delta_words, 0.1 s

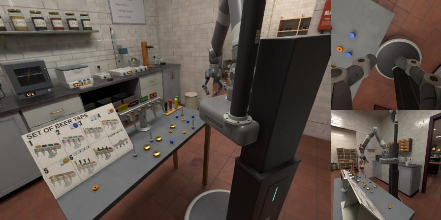R 314 374 1079, 0 100 0, 96 0 -29, 33, tips 0 -29 176, 30 122 159, 0 27 178, -30 122 159. Base. Camera 1392, -3 42 91, 100 6 0

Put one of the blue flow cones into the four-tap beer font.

R right 0 tipaway 0 close 1t500500500i500504496m500500500r500504496 B505500561
